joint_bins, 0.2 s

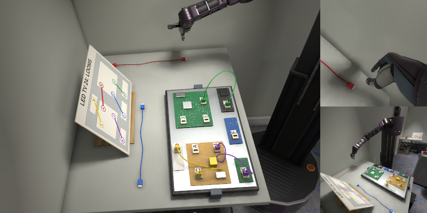R joints -43 46 41 66 27 -76 104, 13 -662 150, -2 3 -100, -79 -61 0, 10, tips 12 23 104, 13 55 105, 5 37 62, -8 34 56, -18 33 50. Torso joints 906. Base. Camera 1019 -71 1040, -50 -38 -78, -55 83 -6

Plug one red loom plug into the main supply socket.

131 128 126 124 127 131 128 33 128 128 128 128 128 128 128 128 128 128 128 128 128 128 128 113 128 128 128
